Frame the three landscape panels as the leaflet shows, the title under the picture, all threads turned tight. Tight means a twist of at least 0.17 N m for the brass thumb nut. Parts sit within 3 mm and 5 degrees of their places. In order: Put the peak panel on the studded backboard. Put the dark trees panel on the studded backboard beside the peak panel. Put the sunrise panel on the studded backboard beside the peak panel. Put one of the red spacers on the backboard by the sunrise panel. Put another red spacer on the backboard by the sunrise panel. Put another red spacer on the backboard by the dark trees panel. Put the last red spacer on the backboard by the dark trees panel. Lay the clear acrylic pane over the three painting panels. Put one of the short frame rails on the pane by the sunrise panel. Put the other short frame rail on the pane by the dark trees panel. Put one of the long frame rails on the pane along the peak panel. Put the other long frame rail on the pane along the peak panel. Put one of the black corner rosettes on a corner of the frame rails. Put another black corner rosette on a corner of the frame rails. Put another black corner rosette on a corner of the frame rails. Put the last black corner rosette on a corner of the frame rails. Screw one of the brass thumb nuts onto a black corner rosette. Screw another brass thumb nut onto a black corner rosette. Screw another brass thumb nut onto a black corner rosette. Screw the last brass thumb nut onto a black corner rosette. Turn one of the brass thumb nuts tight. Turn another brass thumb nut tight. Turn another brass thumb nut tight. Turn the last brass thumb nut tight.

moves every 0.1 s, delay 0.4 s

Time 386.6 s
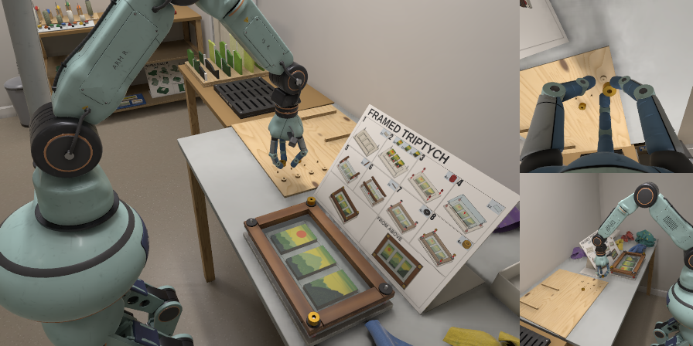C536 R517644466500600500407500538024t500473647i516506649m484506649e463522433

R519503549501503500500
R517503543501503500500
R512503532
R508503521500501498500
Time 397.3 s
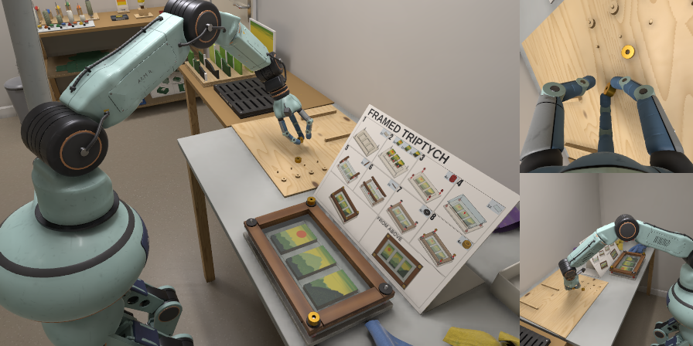C536 R532652510547585476425552540025t500473647i516507650m484507650e461551466

R498512502495500489500
R499513500498500496500
R500509499
R500504500
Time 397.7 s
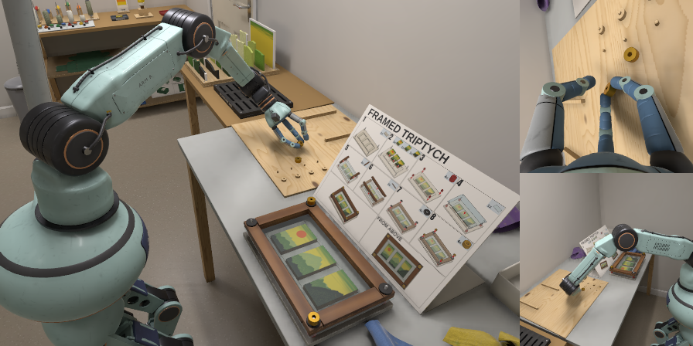C536 R532656510567565464443576530025t500473647i516507650m484507650e457559474

R500501500
hold
hold
Ri504503500m496503500
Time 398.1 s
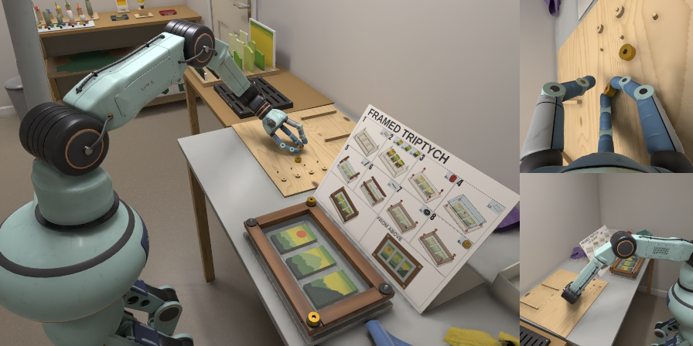C536 R532660511571559462448581528025t500473647i516507650m484507650e456566477

Ri507504500m493504500
Ri508504500m492504500
Ri505503500m495503500
Ri501502499m499501499
Ri498501498m502501498
hold
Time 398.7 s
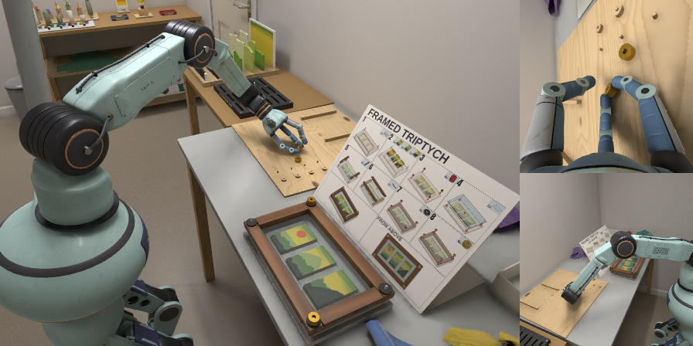C536 R532660511571559462448581528030t500473647i519509649m481509649e456566477

Ri499501498m501501498
hold
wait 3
R500489500
R500478500
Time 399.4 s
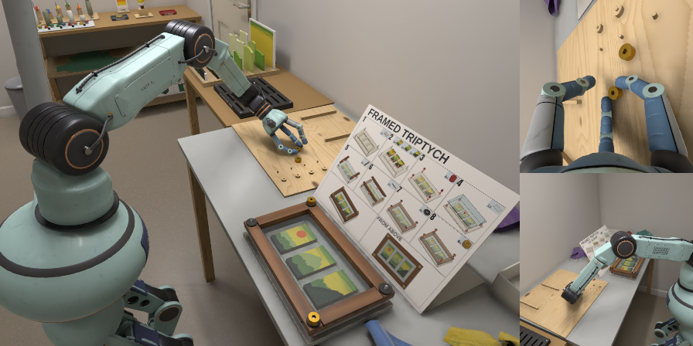C536 R532660511571559462448581528034t500473647i521512647m479512647e456566477

R500476500502500504500
R501481499505500509500
R503485498508500515500
R504488497510501519500
R505489498510501520500
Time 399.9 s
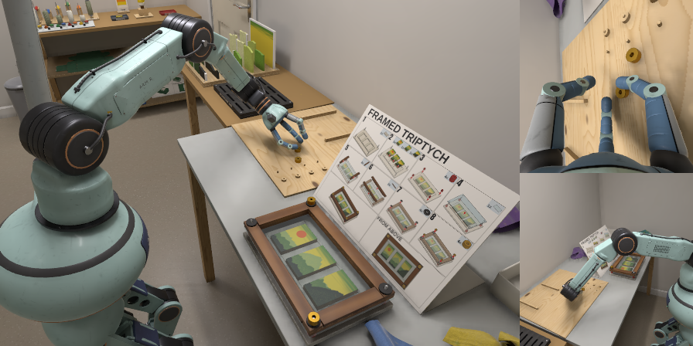C536 R531654511571560463447580528035t500473647i521512647m479512647e455562476

R505489498511500521500
R504490498511500522500
R504490498511500521500
R504497498511500521500
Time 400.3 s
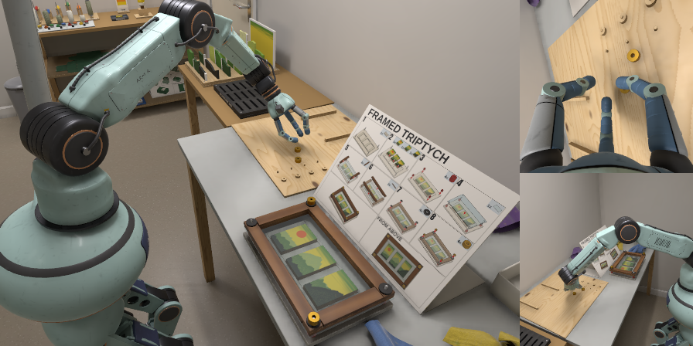C536 R532649510555579471431562537035t500473647i521512647m479512647e458552470

R504503498511500520500
R503505498510500518500
R502504499508500515500
R501501500505500510500
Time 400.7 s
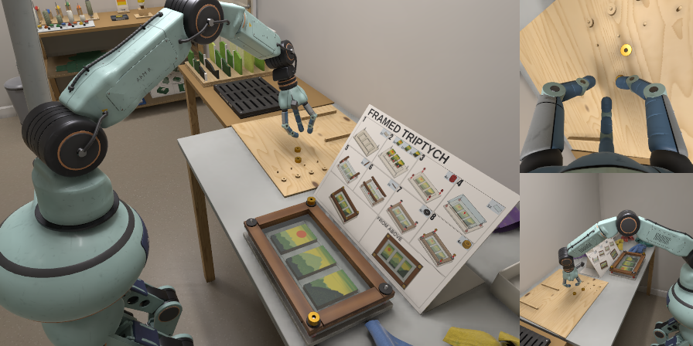C536 R533645510527595486416531545035t500473647i521513647m479512647e464547462

R501500500503500505500
R500500500
hold
hold
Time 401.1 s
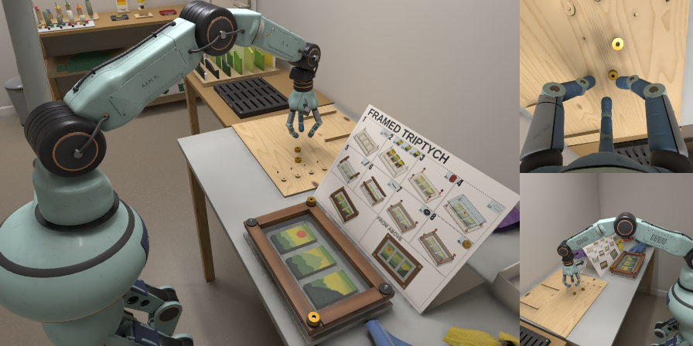C536 R534646510503600499412503547035t500473647i521512647m479512647e471552457

hold
R497505501500497500500t500502500i501500500m499500500
R493510503500494500500
R494516503499491500500
R496520502499489500500
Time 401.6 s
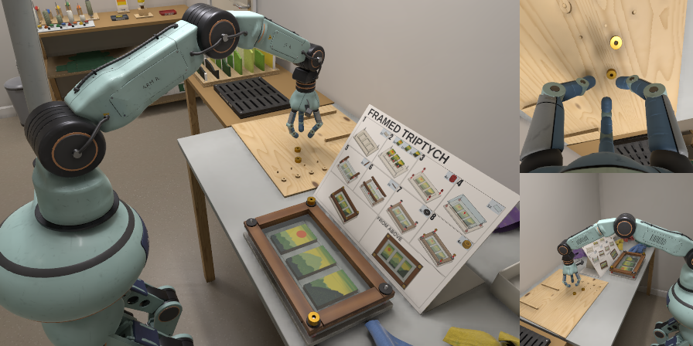C536 R534646510500600501412500547035t500473647i521512647m479512647e473553456

R498518501500492500500
R500512501500495500500
R500507500
hold
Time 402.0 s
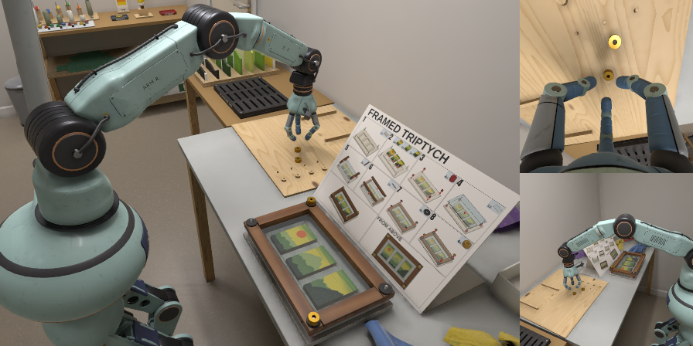C536 R532651511500600500408500540034t500475647i522513647m478512647e472554457

R500501500
hold
R500500500
hold
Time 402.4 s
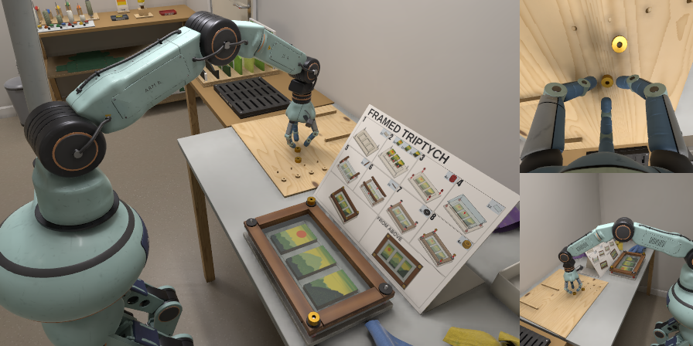C536 R531656511500600500405500531034t500475647i522513647m478512647e473558458

R500500500
R500504500
R500509500
R500512500
R500512500
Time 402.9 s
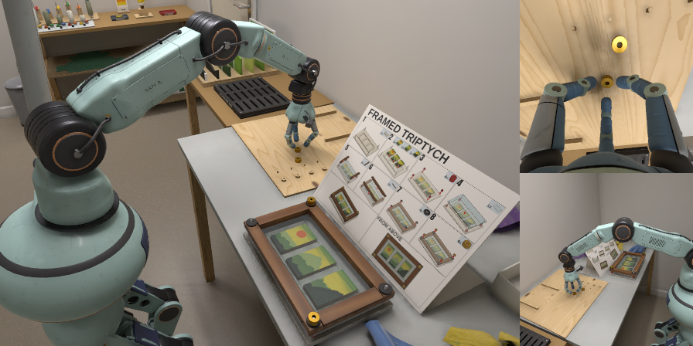C536 R531657511500600500405500531034t500475647i522513647m478512647e473558458

R500509500
R500505500
R500502500
hold
